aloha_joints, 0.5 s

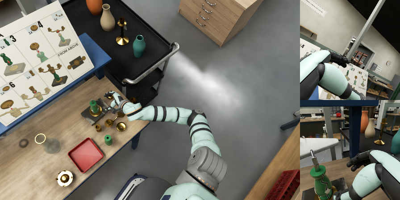R joints 17 48 -25 112 29 -72 132, 526 -281 994, 54 45 -71, 64 -77 0, 58, tips 13 4 105, 20 74 105, 5 74 105. L joints 35 68 8 111 132 -48 65, 432 228 1434, -3 -100 -6, -96 4 -27, 81, tips 13 10 103, 18 -89 104, 3 -89 105. Torso joints 355. Base. Camera 188 -22 1952, 17 -39 -91, -80 -59 11
[0.606, 1.187, 0.146, 1.940, 2.298, -0.835, 1.135, 1.00, 0.013, 0.010, 0.103, 0.018, -0.089, 0.104, 0.003, -0.089, 0.105, 0.301, 0.844, -0.441, 1.951, 0.501, -1.259, 2.309, 0.71, 0.013, 0.004, 0.105, 0.020, 0.074, 0.105, 0.005, 0.074, 0.105, 0.355, 0.000, 0.000, 0.000]

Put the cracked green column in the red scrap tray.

[0.604, 1.188, 0.148, 1.942, 2.298, -0.834, 1.136, 1.00, 0.013, 0.010, 0.103, 0.018, -0.089, 0.104, 0.003, -0.089, 0.105, 0.309, 0.808, -0.455, 1.928, 0.456, -1.238, 2.325, 0.72, 0.013, 0.003, 0.105, 0.020, 0.074, 0.105, 0.006, 0.075, 0.106, 0.355, 0.000, 0.000, 0.000]
